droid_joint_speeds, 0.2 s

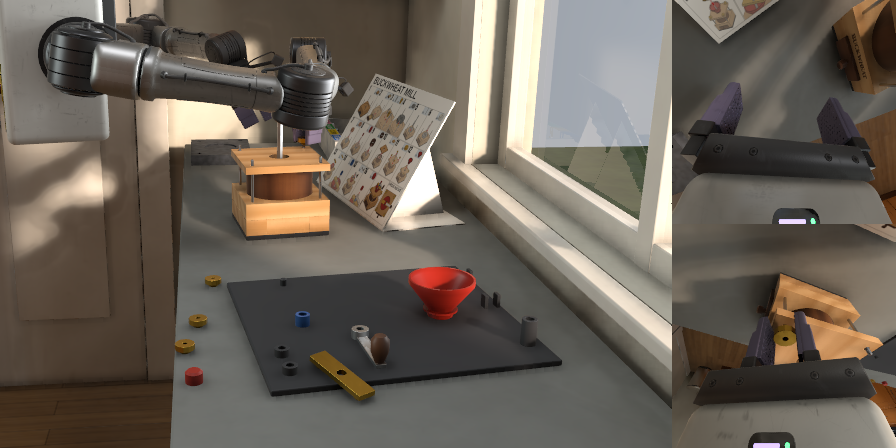R joints 80 19 -81 95 81 -97 50, 512 -18 172, 0 1 -100, 43 -90 0, 27. L joints 79 58 -85 129 68 -65 32, 463 180 180, 37 -33 -87, -67 -75 0, 94. Torso joints 351. Base. Camera -89 -1795 563, 34 89 -30, 94 -35 2

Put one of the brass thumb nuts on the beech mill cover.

[-0.03, 0.00, -0.02, -0.01, -0.03, 0.02, -0.01, 1.00, 0.00, 0.00, 0.00, 0.00, 0.00, 0.00, 0.00, 0.00, 0.000, 0.000, 0.000, 0.00]
